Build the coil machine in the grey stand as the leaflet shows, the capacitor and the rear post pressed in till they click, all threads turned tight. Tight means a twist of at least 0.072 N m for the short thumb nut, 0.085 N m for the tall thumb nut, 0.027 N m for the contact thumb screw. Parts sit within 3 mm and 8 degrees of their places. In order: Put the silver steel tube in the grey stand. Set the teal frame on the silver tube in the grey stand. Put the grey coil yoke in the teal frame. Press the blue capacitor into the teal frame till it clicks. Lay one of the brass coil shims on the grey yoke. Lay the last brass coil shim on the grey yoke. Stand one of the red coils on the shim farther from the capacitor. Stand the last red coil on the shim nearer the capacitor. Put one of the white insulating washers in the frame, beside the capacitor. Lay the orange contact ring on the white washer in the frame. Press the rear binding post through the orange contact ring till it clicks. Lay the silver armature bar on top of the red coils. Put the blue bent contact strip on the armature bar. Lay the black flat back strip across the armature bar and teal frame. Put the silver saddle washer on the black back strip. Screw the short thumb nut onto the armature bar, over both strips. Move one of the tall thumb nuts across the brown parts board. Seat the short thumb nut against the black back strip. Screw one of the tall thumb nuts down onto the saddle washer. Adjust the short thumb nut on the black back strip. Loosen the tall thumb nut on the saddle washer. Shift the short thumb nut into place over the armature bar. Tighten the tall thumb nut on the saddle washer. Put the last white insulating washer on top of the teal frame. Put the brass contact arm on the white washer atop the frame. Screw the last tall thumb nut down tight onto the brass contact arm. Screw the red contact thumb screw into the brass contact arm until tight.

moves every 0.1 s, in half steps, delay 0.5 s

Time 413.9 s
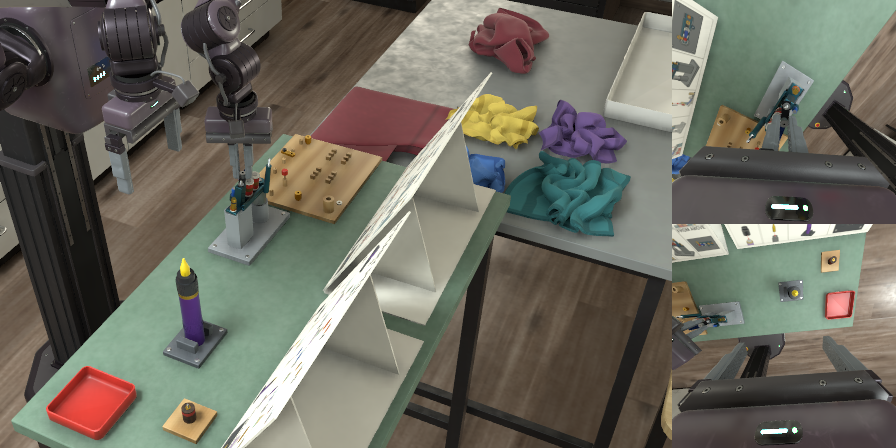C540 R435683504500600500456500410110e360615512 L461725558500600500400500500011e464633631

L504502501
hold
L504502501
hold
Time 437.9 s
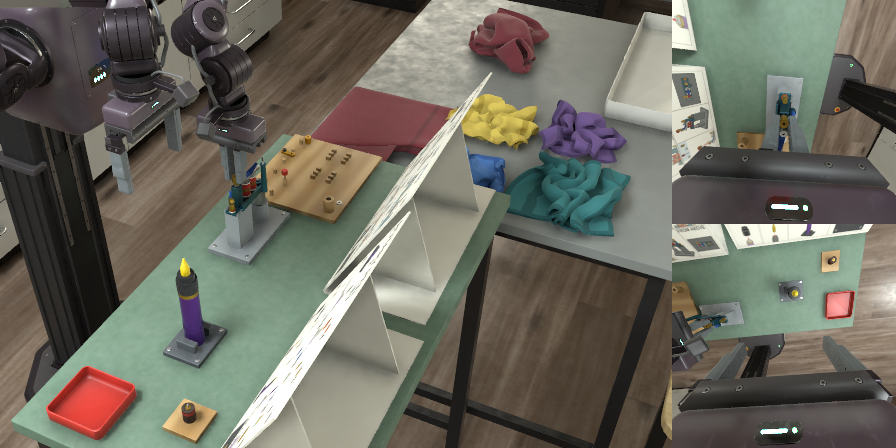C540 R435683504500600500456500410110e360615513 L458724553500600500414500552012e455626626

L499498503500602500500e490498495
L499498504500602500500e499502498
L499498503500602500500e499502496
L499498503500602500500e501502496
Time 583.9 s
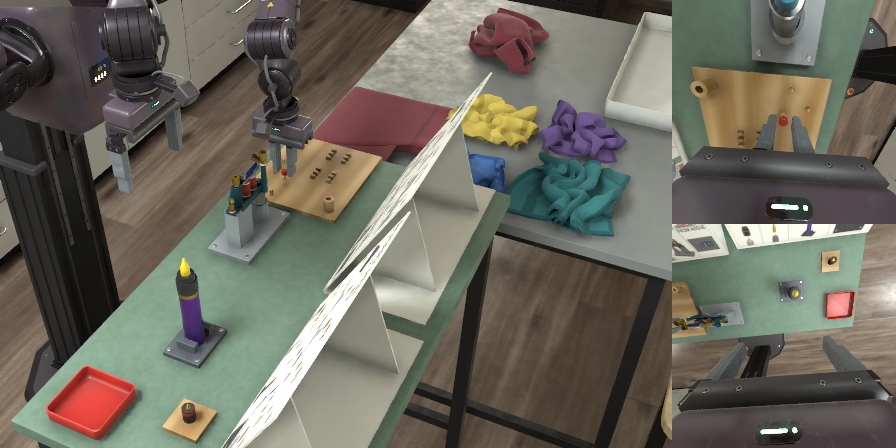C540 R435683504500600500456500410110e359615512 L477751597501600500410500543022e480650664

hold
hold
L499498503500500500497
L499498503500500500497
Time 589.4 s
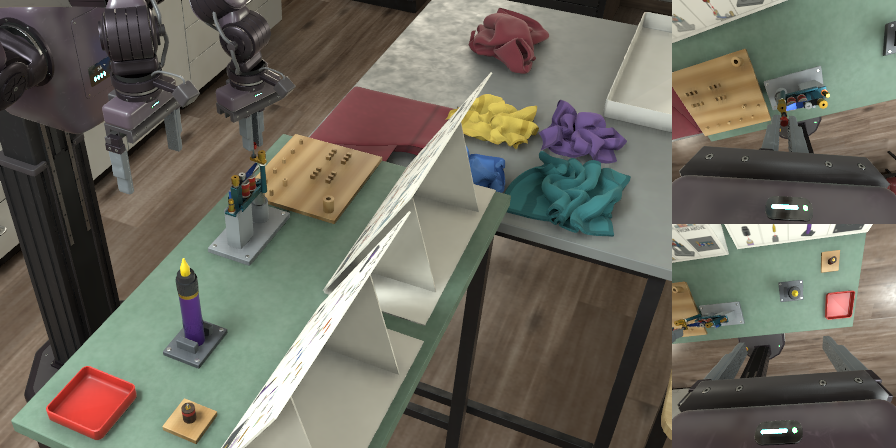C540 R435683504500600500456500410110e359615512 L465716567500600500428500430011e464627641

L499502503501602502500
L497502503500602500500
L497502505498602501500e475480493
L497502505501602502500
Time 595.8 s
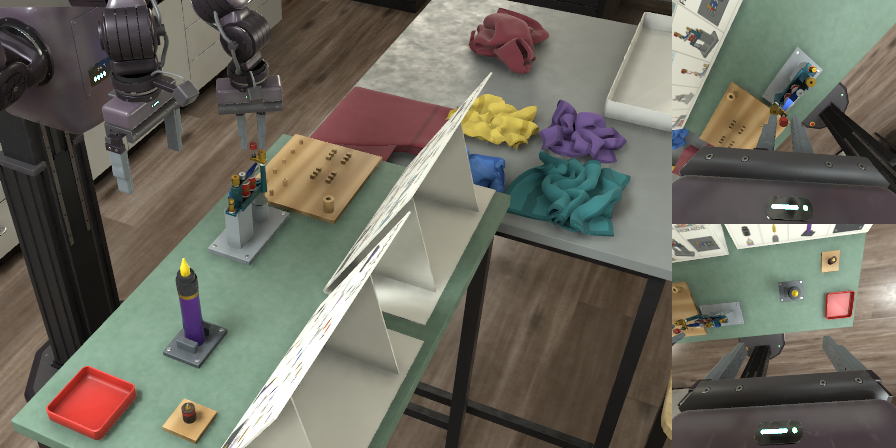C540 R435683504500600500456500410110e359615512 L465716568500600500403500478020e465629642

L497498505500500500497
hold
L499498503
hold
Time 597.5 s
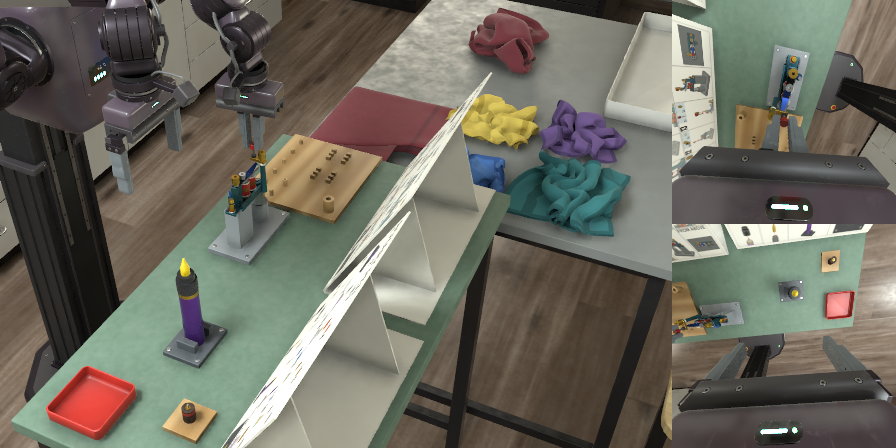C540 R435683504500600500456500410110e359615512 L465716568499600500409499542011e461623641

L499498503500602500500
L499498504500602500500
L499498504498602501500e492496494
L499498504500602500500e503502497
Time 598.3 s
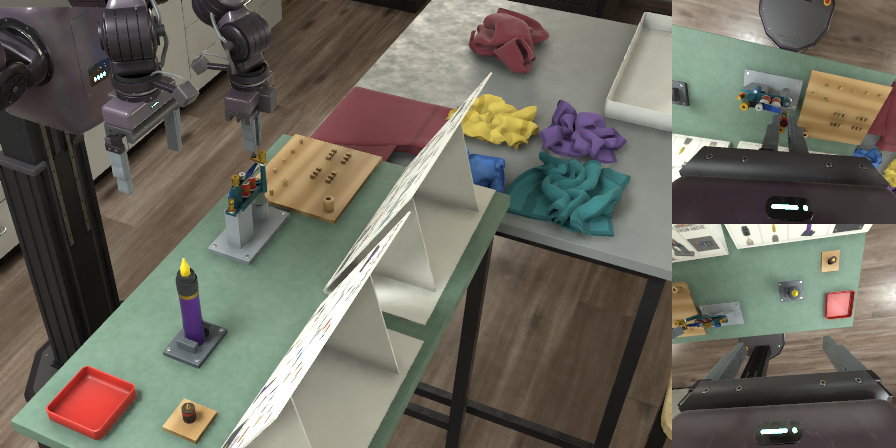C540 R435683504500600500456500410110e359615512 L465716568500600501542500591011e448614639

L499498503501602502500
L499498503501602502500e496500495
L499498503500602500500e506506498
L499498503498602501500e508506500
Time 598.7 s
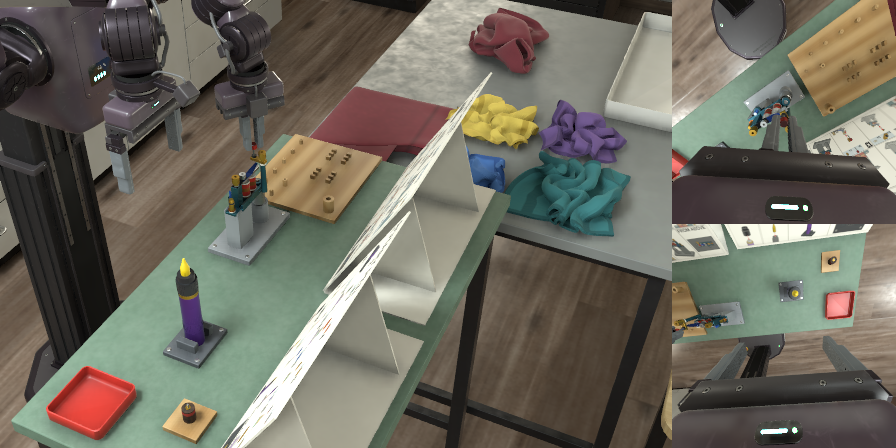C540 R435683504500600500456500410110e359615512 L465716568500600501594500534011e448614639

L499498504500602500500e504502499
L499498503500602500500e501502496
L499498503500602500500e501502496
L499498503500602500508
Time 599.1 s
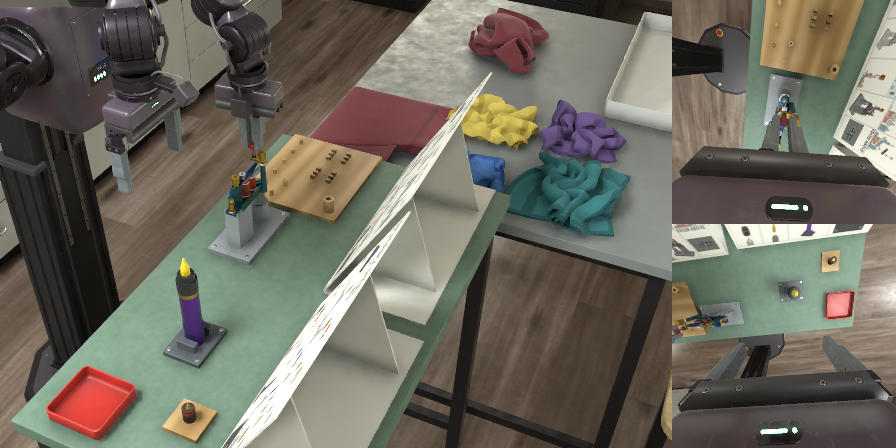C540 R435683504500600500456500410110e359615512 L465716568500600501591500458011e447613638

L499498503501602502500e483492493
L499498503501596502500
L499498503500558500500
L499498504500520500500
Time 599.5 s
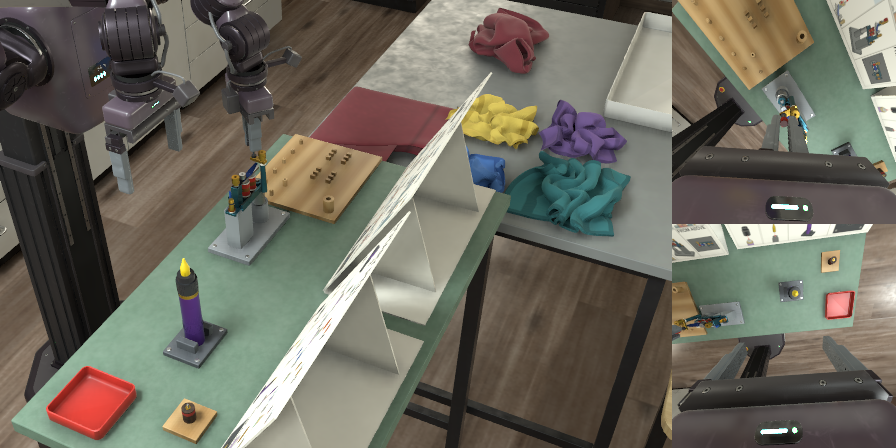C540 R435683504500600500456500410110e359615512 L465716568501600500534500406011e448614639

hold
hold
hold
hold
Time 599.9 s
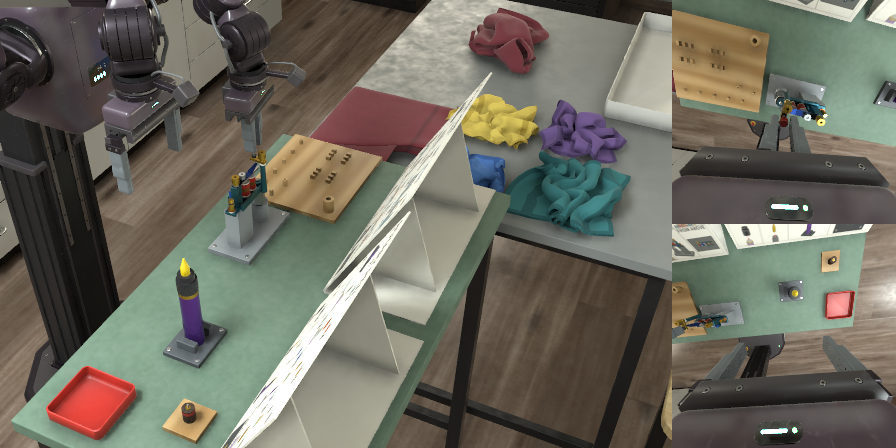C540 R435683504500600500456500410110e359615512 L465716567500600500463500407019e445612638

L497498503499456498500
L497498503499412498500
L499500503500398500500
L501500502500398500500
L499500503500398500500
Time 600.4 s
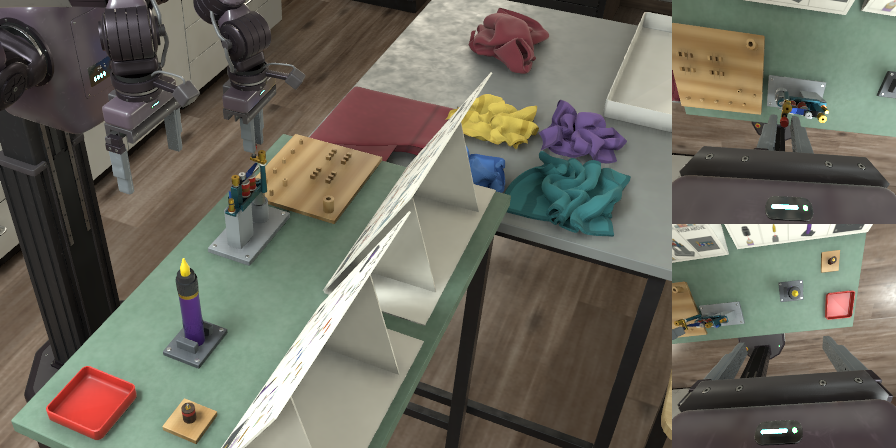C540 R435683504500600500456500410110e360615512 L465716568500600500460500408019e444611638

L497500505500398500500
L497498505499398498500
L499498503499398498500
L499498503500398500500
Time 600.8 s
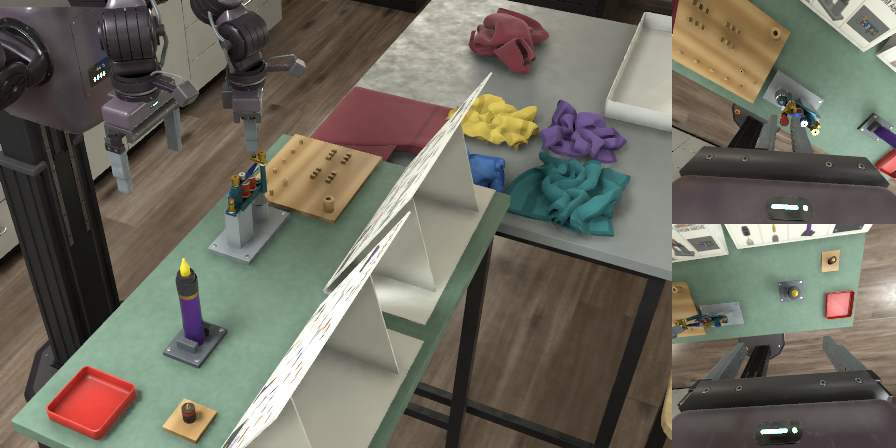C540 R435683504500600500456500410110e359615512 L465716568501600500512500401019e448614639

L499500503500400500500
L499500503499400498500e520520498
L499500503499398498500
L497498503500398500500
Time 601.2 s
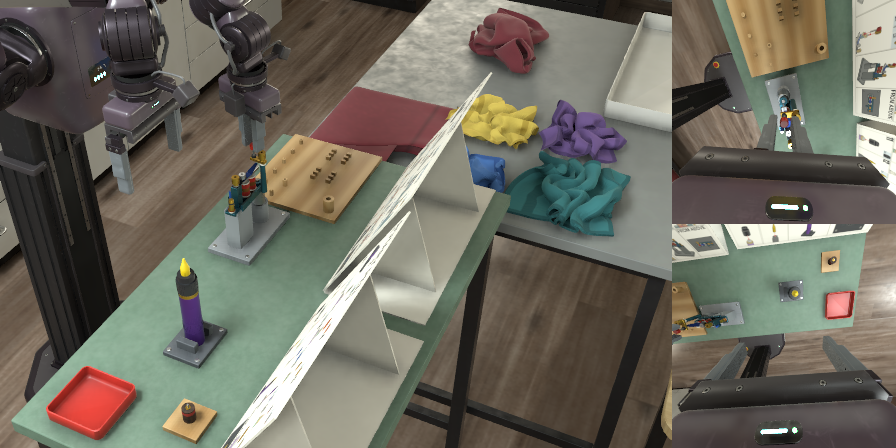C540 R435683504500600500456500410110e359615512 L465716568501600501579500438019e455618640

L497498505500398500500
L499500504500398500500e516520497
L499500503499398498500e503506497
L499498503499398498500e501504497
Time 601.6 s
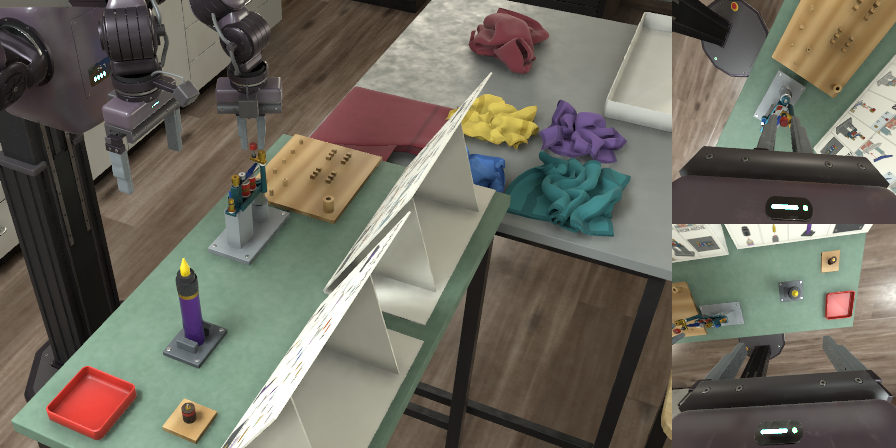C540 R435683504500600500456500410110e359615512 L465716568500600501599500511019e461623641

L499498503500398500500e499500496
L499498503500398500500
L499498503500398500500e499502498
L499500503500398500500e499500498
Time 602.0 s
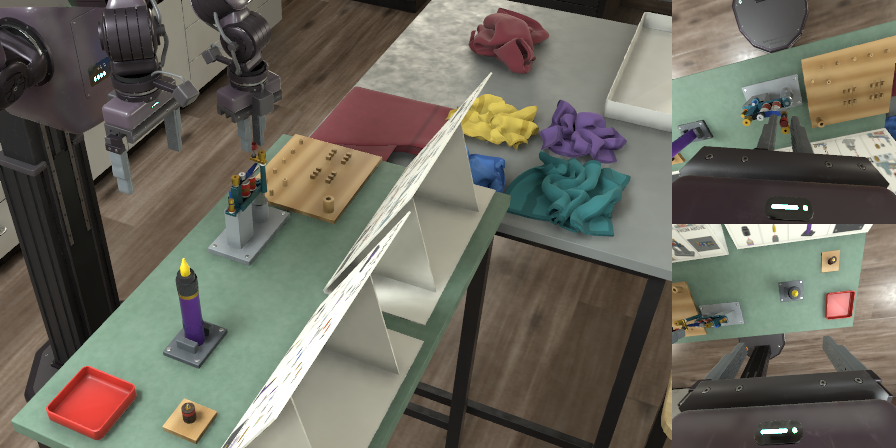C540 R435683504500600500456500410110e359615512 L465716568499600501562500579019e465628641

L499500503500398500500e499498498
L499500503500398500500
L499498504499398498500e499500498
L499498504499398498500e497500499
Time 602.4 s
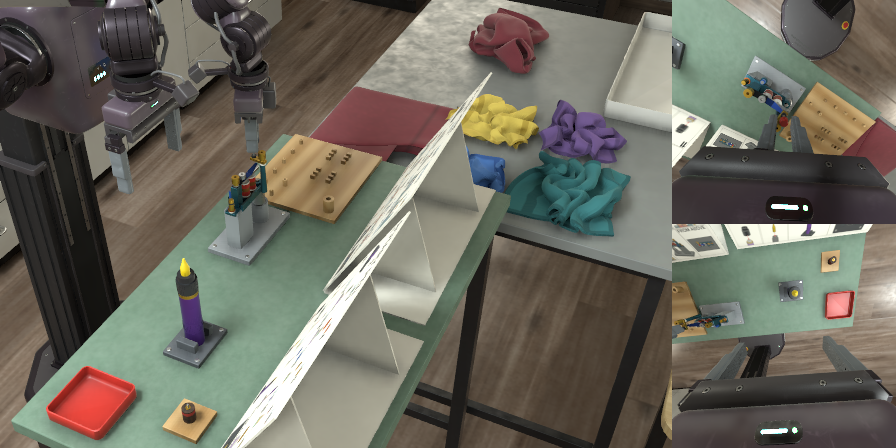C540 R435683504500600500456500410110e359615512 L465716568499600500488500599019e466629641

L499498503500398500500e497498497
L499500503500398500500e501504496
L499498503500398500489e499500496
L499500504500398500500e501504497
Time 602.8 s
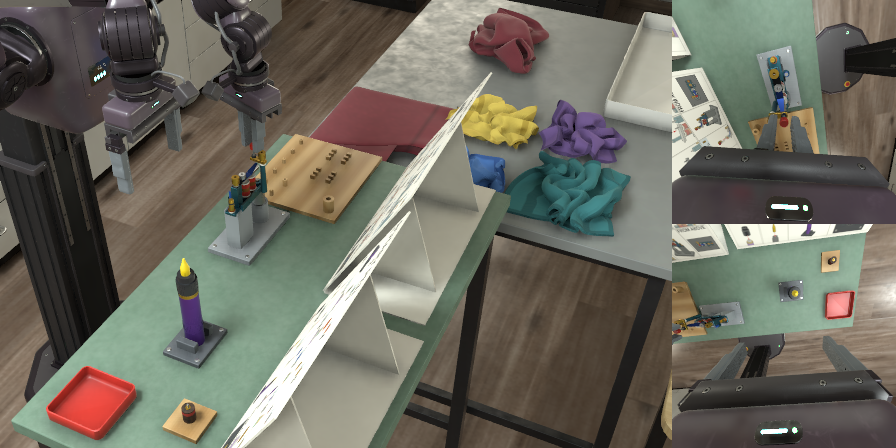C540 R435683504500600500456500410110e359615512 L465716567499600500428500569019e466629641

L499498504499404498500
L499498503500440500500
hold
hold
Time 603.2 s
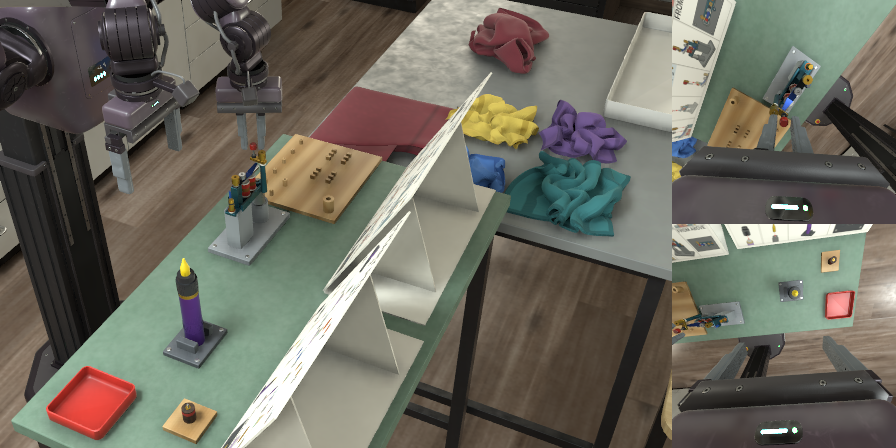C540 R435683504500600500456500410110e359615512 L465716567500600500401500488019e466629642

hold
hold
hold
hold
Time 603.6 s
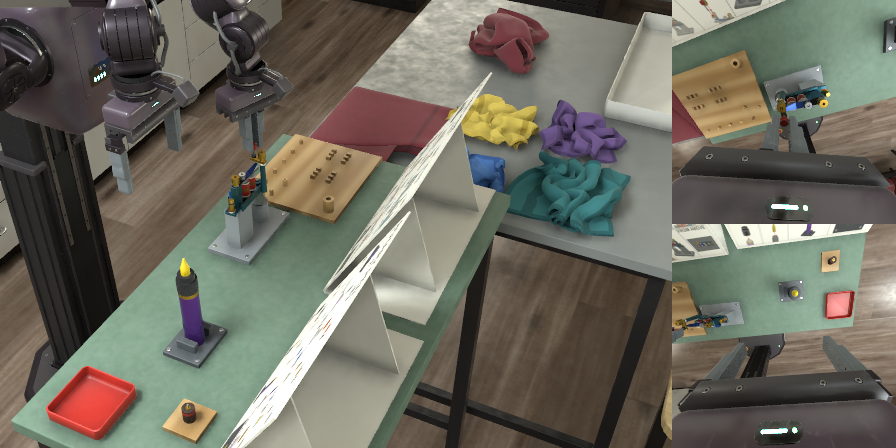C540 R435683504500600500456500410110e359615512 L465716568500600500428500430011e467630641

L499498503498542501500e494488500
L499498503498586501500
L497498503500602500500
L497498503500602500500e480480496
L499498503500602500500
L499498504500602500500
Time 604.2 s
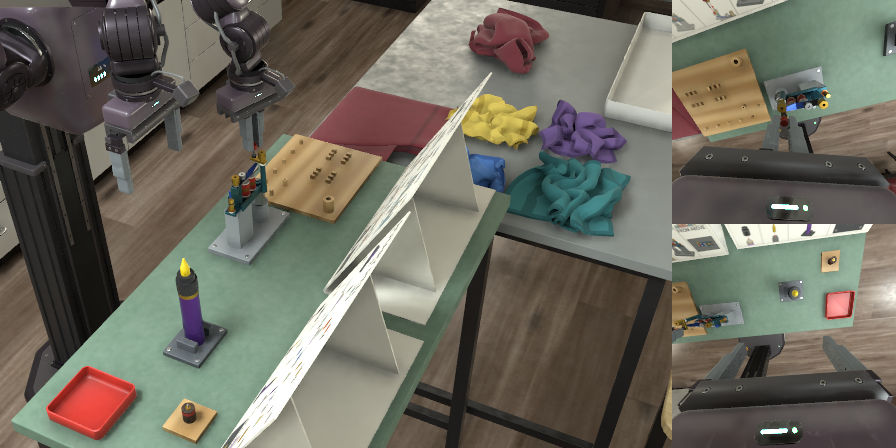C540 R435683504500600500456500410110e359615512 L465716568500600500429500430011e467631641

L499498504500602500500e478478496
L499498504500602500500
L499498503500602500500e475478493
L499498503501602502500
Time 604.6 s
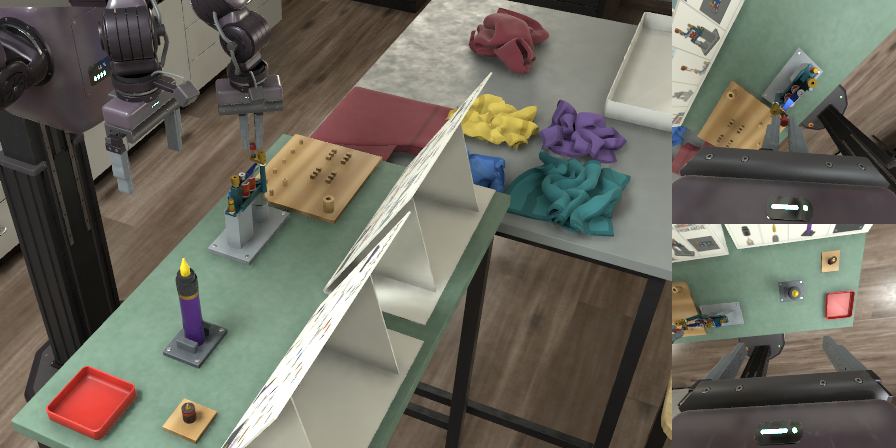C540 R435683504500600500456500410110e359615512 L465716567500600500401500484011e463626641

L497498503501602502500
L499498503498602501500e470480493
L499498504498602501500
L499498504500602500500
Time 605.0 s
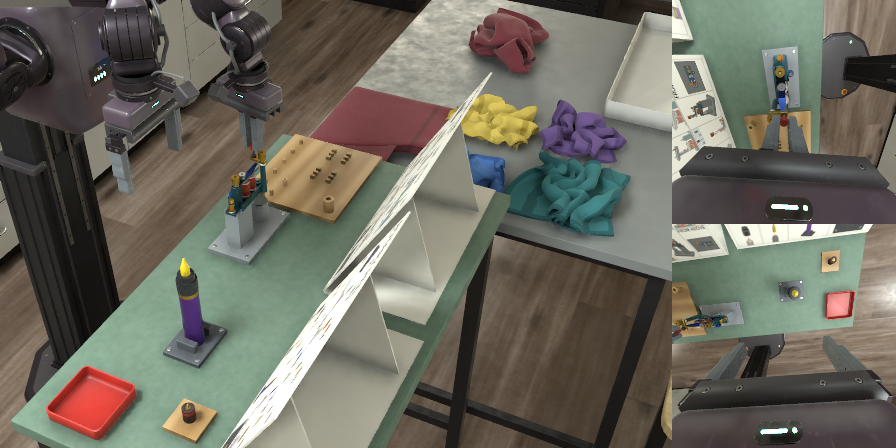C540 R435683504500600500456500410110e359615512 L465716568500600500425500566011e459621641

L499498503500602500500e484492490
L499498503500602500500e496500493
L499498504500602500500e499500496
L499498504500602500500e499500496
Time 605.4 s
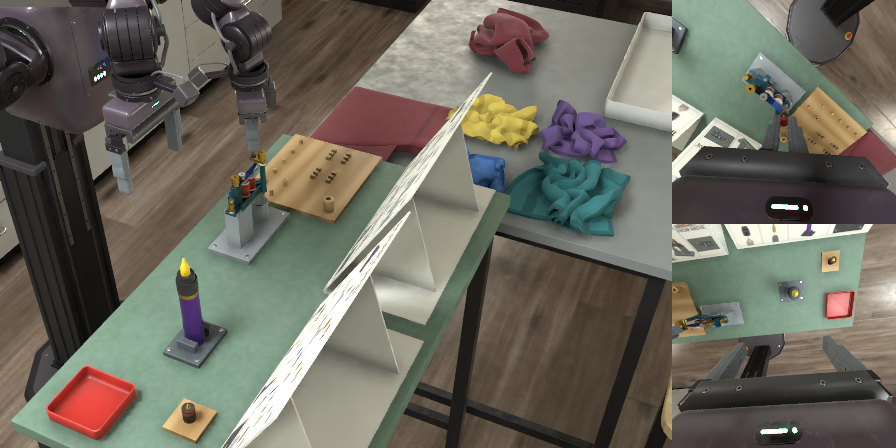C540 R435683504500600500456500410110e359615512 L465716567499600500495500600011e452616640

L499498503500602500500e503504497
L499498503500602500500e506504498
L499498503501602502500
L499498503501602502500e497500497
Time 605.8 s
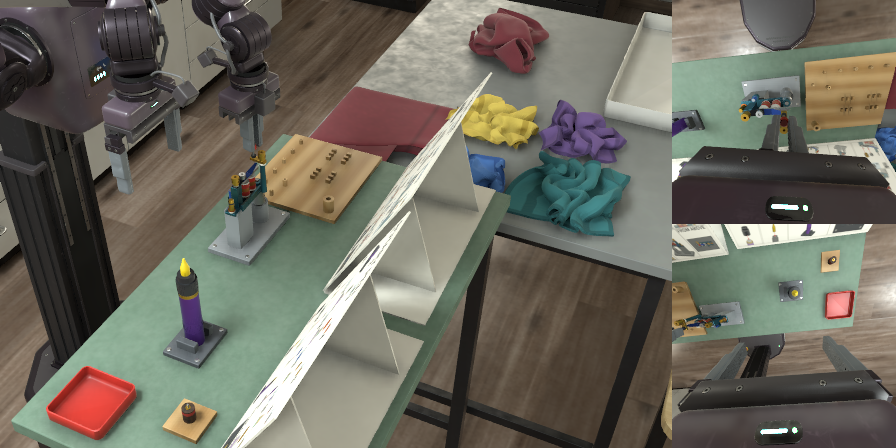C540 R435683504500600500456500410110e359615512 L465716568500600501567500574011e448614639

L499498503500602500500e506506500
L499498504500602500500e504504501
L499498504501602502500e501500497
L499498503501602502500e501500497
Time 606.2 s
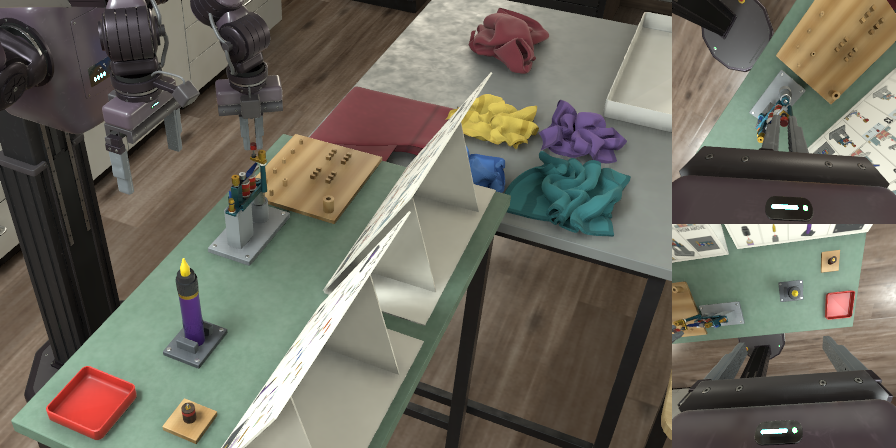C540 R435683504500600500456500410110e359615512 L465716568501600501600499505011e448614639

L499498503500602500500
L499498503500602500508
L499498503500602500500
L499498503500594500500
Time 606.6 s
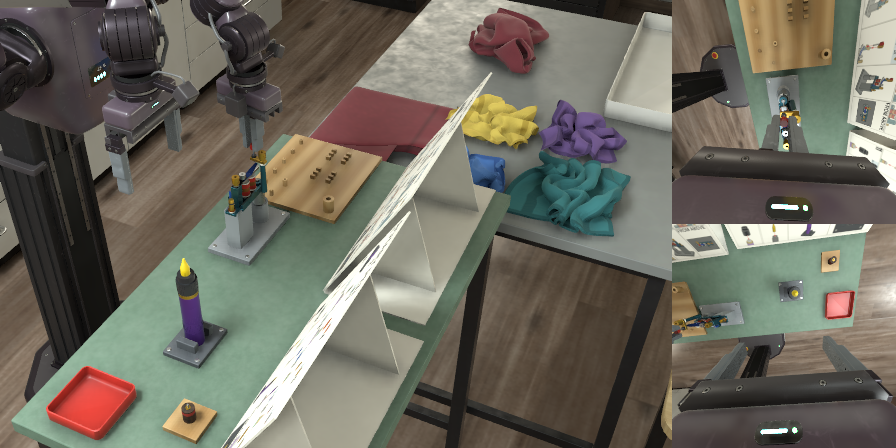C540 R435683504500600500456500410110e359615512 L465716568501600501574500433011e448614639

L499498504501558502500
L499498504501520502500
hold
hold
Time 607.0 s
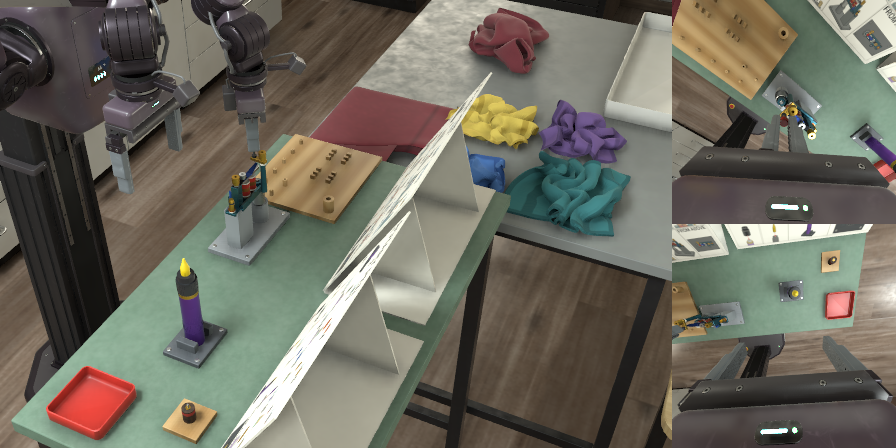C540 R435683504500600500456500410110e359615512 L465716568501600500505500400011e445612638

hold
hold
hold
hold
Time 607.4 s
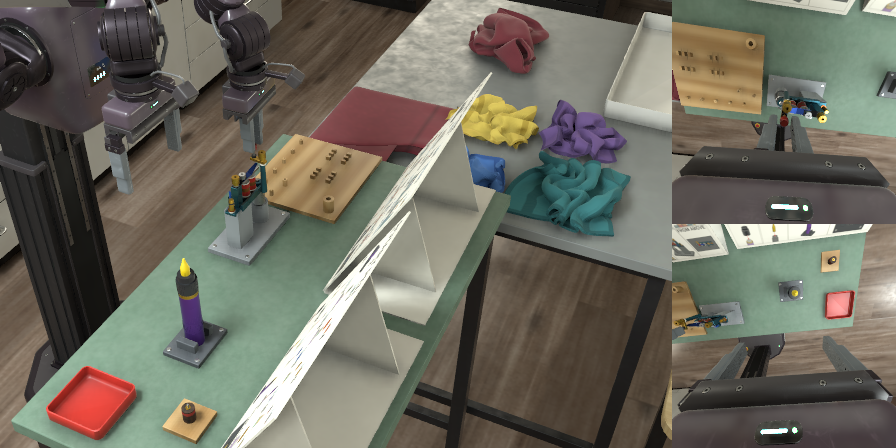C540 R435683504500600500456500410110e360615512 L465716568500600500460500408019e441610637

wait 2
L497500505499456498500
L497500505499412498500
L499498504500400500500
L501498502500398500500
L499500503500398500500
L499500503499398498500
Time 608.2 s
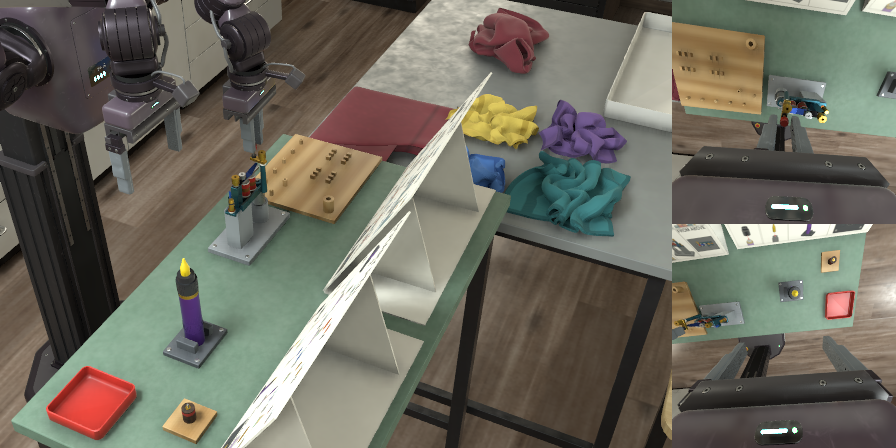C540 R435683504500600500456500410110e359615512 L465716568500600500460500408019e441610637

L499498503499398498500
L497498503500398500500
L497500503500398500500
L499500504499398498500
